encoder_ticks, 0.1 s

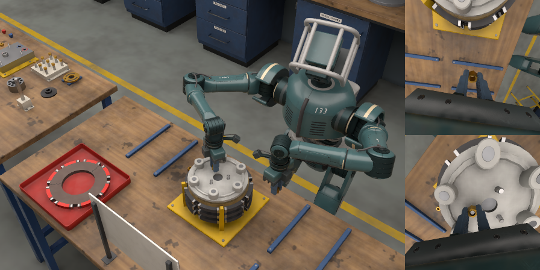R joints 98 45 -89 104 -83 95 87, 450 -184 184, 0 0 -100, 46 89 0, 18. L joints 115 29 -101 101 -69 87 155, 429 86 232, 0 1 -100, -100 8 0, 18. Torso joints 357. Base. Camera 1388 624 1490, -54 -50 -68, -66 75 -3
3158,2556,1038,3235,1100,3127,3042,18,3355,2373,897,3198,1266,3042,3816,18,357,0,0,2048

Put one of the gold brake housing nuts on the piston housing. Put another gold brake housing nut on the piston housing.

3177,2552,1010,3230,1112,3116,3381,0,3356,2372,898,3196,1267,3044,3815,0,356,0,0,2048
